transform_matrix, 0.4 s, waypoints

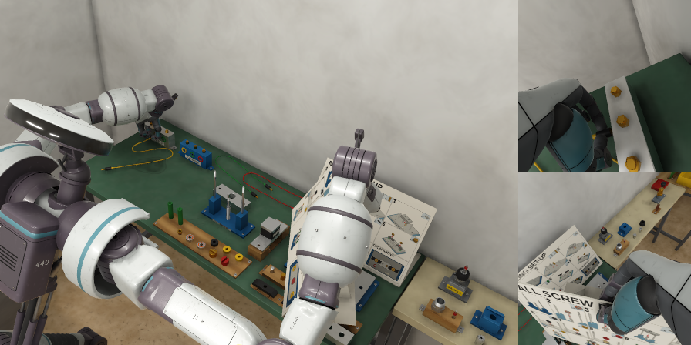R 516 -585 1284, 27 60 -75, 38 -78 -49, 0, tips 21 50 152, 29 66 153, 6 67 154. L 836 451 838, -1 -18 -98, 20 -96 18, 0, tips 22 -45 132, 28 -70 135, 9 -56 79. Base. Camera -432 -896 2150, 66 40 -63, 56 -83 6
right matrix: 0.885 0.382 0.265 0.516 0.157 -0.782 0.603 -0.585 0.438 -0.492 -0.753 1.284; gripper: 0.000; thumb: 0.021 0.050 0.152; index: 0.029 0.066 0.153; middle: 0.006 0.067 0.154
left matrix: 0.980 0.201 -0.006 0.836 0.196 -0.963 -0.185 0.451 -0.043 0.180 -0.983 0.838; gripper: 0.000; thumb: 0.022 -0.045 0.132; index: 0.028 -0.070 0.135; middle: 0.009 -0.056 0.079
base: 0.000 0.000 0.000

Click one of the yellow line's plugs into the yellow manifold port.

right matrix: 0.886 0.382 0.264 0.516 0.156 -0.781 0.605 -0.585 0.437 -0.495 -0.751 1.285; thumb: 0.030 0.091 0.130; index: 0.029 0.038 0.138; middle: 0.007 0.051 0.145
left matrix: 0.980 0.200 -0.004 0.840 0.196 -0.963 -0.184 0.451 -0.041 0.180 -0.983 0.838; thumb: 0.027 -0.067 0.120; index: 0.032 -0.049 0.121
